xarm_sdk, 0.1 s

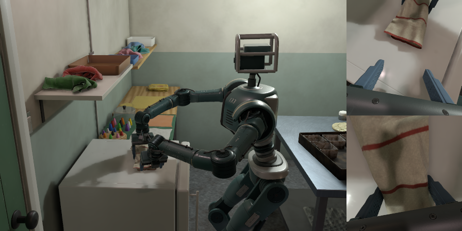R 558 -17 14, 2 0 -100, 96 28 1, 78. L 489 204 67, 20 -58 -79, -94 -33 0, 78. Base. Camera 320 1575 773, 5 -95 -32, -100 -5 0
right.set_servo_cartesian([557.7, -17.2, 14.2, 179.2, 0.3, 106.0])
right.set_gripper_position(603)
left.set_servo_cartesian([488.6, 204.3, 66.9, 179.9, -38.2, -70.6])
left.set_gripper_position(600)
base.move(0.0, 0.0, 0.0)

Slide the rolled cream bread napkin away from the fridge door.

right.set_servo_cartesian([557.9, -17.2, 14.1, 179.2, 0.3, 106.0])
right.set_gripper_position(573)
